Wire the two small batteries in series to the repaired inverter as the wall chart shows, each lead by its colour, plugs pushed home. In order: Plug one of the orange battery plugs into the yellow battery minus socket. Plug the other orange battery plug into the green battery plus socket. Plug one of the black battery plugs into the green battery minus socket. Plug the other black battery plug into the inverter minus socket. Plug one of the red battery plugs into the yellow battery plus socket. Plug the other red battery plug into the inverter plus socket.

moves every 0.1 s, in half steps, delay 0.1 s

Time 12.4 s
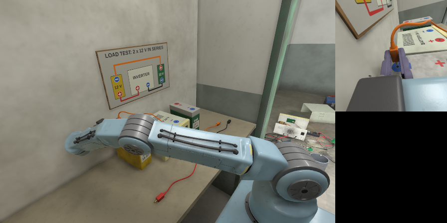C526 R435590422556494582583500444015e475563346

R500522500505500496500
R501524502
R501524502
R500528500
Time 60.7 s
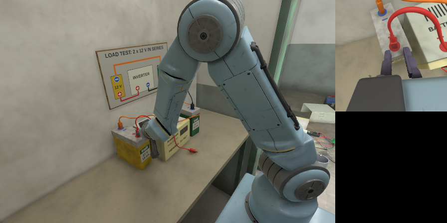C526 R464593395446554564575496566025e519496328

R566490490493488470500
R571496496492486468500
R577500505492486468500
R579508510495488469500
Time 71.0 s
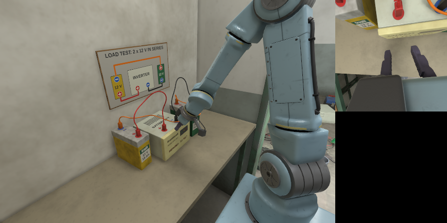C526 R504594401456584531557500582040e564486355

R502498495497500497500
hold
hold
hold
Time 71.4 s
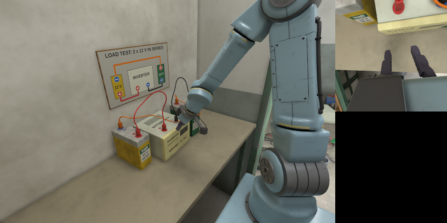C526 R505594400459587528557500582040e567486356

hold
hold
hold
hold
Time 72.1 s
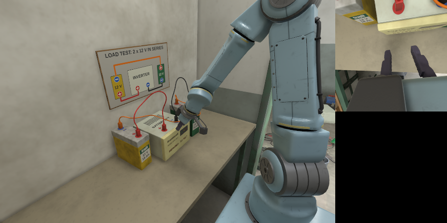C526 R505594400459587528557500582040e567486356

done
